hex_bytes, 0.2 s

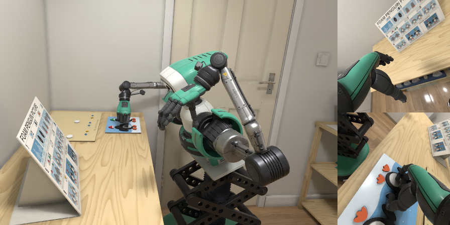R -198 548 1484, 0 100 8, 14 8 -99, 24, tips 16 20 106, 17 73 106, 7 43 74, -10 40 66, -22 39 60. L 51 289 828, -1 100 0, 95 1 31, 96, tips 15 12 123, 21 -106 124, 4 -106 125, -13 -107 122, -28 -104 102. Base. Camera 561, 2 29 96, 100 -7 0

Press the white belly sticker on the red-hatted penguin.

7FE7FE807800800800BD480080080080180D815800800800800800800800800800800800800800800800000800800800800800800800800800800800800800800800800800800
